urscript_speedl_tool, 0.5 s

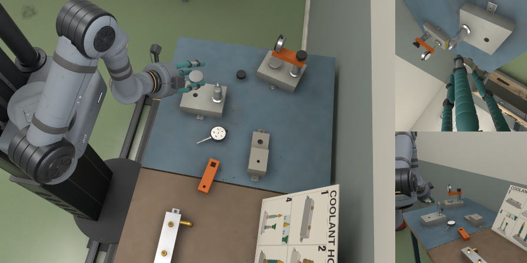R -39 900 636, 58 60 55, -44 80 -41, 55. Base. Camera 1074, -4 90 43, 100 4 0

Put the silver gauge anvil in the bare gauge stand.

speedl(in_tool([-0.015, 0.118, 0.079, 0.00, -0.04, -0.03]), a=5)
rq_move(170)
set_base([0.000, 0.000, 0.000])
